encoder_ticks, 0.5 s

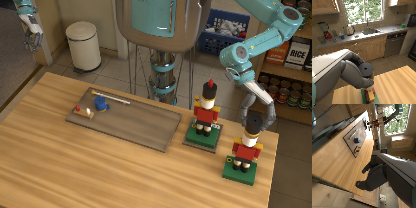R joints 99 99 -120 107 127 -31 -110, 391 -448 1091, 56 -13 -82, 24 97 0, 18, tips 15 24 125, 15 70 125, 7 43 74. L joints 50 68 -50 104 28 -93 135, 507 510 1166, 55 6 -83, 11 -99 0, 41, tips 16 -18 125, 21 -73 125, 4 -74 125. Torso joints 482. Base. Camera 1231 488 1972, -62 -27 -73, -39 92 -1
3172,3174,683,3265,3498,1695,792,18,15,24,125,15,70,125,7,43,74,2622,2816,1477,3230,2362,991,3586,41,16,-18,125,21,-73,125,4,-74,125,482,0,0,2048

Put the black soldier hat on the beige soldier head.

3172,3174,682,3265,3498,1695,792,18,15,23,125,15,70,125,6,44,73,2613,2813,1474,3225,2355,999,3592,26,17,-32,122,21,-65,124,4,-69,124,482,0,0,2048
